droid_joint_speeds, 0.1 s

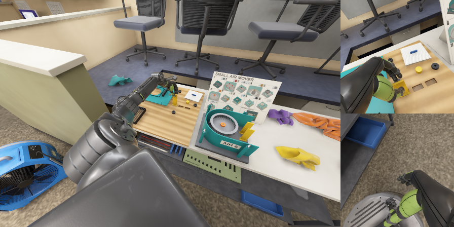R joints -31 14 1 63 85 -17 0, 141 -259 501, 16 70 -69, 54 -65 -53, 96, tips 15 -12 123, 21 106 124, 4 106 125, -13 107 122, -28 104 102. L joints 31 54 -9 56 64 -53 9, 553 584 888, 18 -30 -94, -87 -49 -1, 21, tips 15 -29 124, 24 -65 125, 6 -64 125, -10 -40 66, -22 -40 59. Torso joints 455. Base. Head 50 47. Camera 71 64 1425, 44 53 -73, 77 -64 0

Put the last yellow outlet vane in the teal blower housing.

[0.00, 0.00, 0.00, 0.00, 0.00, 0.00, 0.00, 0.00, 0.000, 0.000, 0.000, 0.000, 0.000, 0.000, 0.000, 0.000, 0.000, 0.000, 0.000, 0.000, 0.000, 0.000, 0.000, 0.01, -0.05, -0.01, -0.09, 0.00, 0.06, -0.07, 0.88, 0.000, 0.000, 0.000, 0.000, 0.000, 0.000, 0.000, 0.000, 0.000, 0.000, 0.000, 0.000, 0.000, 0.000, 0.000, 0.000, 0.000, 0.000, 0.00, 0.00, 0.00]
